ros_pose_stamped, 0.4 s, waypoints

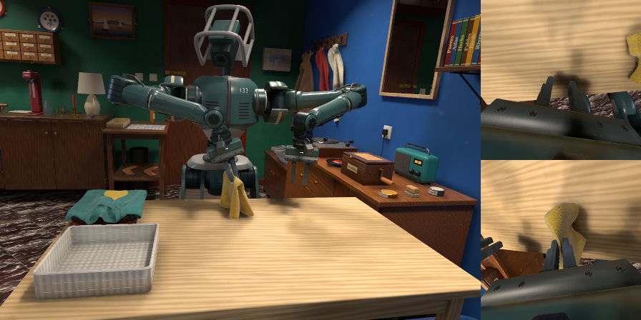R 388 -5 927, -2 33 -94, 9 -94 -33, 8. L 369 231 908, -1 0 -100, -34 -94 0, 29. Base. Camera 1381 -162 1229, -96 17 -23, 16 99 5
right_pose: {position: {x: 0.3883, y: -0.0049, z: 0.9266}, orientation: {x: -0.985, y: -0.044, z: 0.001, w: 0.169}}
right_gripper: {position: 0.0084}
left_pose: {position: {x: 0.3690, y: 0.2313, z: 0.9080}, orientation: {x: 0.985, y: -0.170, z: -0.003, w: 0.000}}
left_gripper: {position: 0.0293}
base: {forward: 0.0000, left: 0.0000, turn_left: 0.000}

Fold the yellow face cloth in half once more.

right_pose: {position: {x: 0.3907, y: -0.0264, z: 0.9118}, orientation: {x: -0.972, y: -0.043, z: 0.004, w: 0.231}}
right_gripper: {position: 0.0042}
left_pose: {position: {x: 0.3688, y: 0.2313, z: 0.9079}, orientation: {x: 0.985, y: -0.173, z: -0.003, w: 0.000}}
